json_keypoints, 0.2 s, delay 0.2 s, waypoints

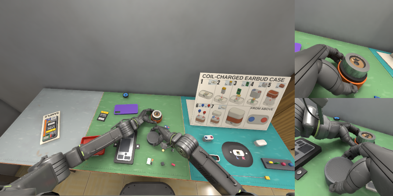R 367 -34 823, -5 55 -83, 99 11 1, 60, tips 14 4 105, 20 76 106, 5 76 105, -9 36 47, -18 35 43. L 490 -40 823, 9 -86 -50, -100 -10 0, 56, tips 13 -6 105, 20 -76 105, 5 -73 105, -9 -36 47, -18 -35 42. Base. Camera 128 0 1438, 64 0 -77, 0 -100 0
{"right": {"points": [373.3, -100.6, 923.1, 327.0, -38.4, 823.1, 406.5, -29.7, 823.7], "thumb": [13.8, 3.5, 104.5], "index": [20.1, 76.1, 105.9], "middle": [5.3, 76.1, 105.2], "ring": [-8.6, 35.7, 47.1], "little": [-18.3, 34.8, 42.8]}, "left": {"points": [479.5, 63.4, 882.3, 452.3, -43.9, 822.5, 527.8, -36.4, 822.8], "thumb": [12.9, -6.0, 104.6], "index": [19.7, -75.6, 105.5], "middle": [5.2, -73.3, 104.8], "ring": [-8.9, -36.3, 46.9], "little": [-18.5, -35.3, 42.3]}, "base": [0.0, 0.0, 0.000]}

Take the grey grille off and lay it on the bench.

{"right": {"points": [373.5, -100.7, 923.2, 326.6, -38.2, 823.5, 407.4, -29.6, 824.0], "thumb": [13.9, 3.3, 104.5], "index": [20.1, 77.6, 105.9], "middle": [5.3, 77.6, 105.2], "ring": [-8.0, 34.2, 47.6], "little": [-17.7, 33.9, 43.7]}, "left": {"points": [479.0, 62.8, 882.0, 460.0, -43.9, 822.2, 520.6, -37.2, 822.0], "thumb": [14.9, -49.0, 91.6], "index": [18.3, -52.5, 103.4], "middle": [4.4, -51.3, 99.7], "ring": [-8.6, -36.1, 46.8], "little": [-17.9, -34.4, 43.2]}, "base": [0.0, 0.1, 0.000]}
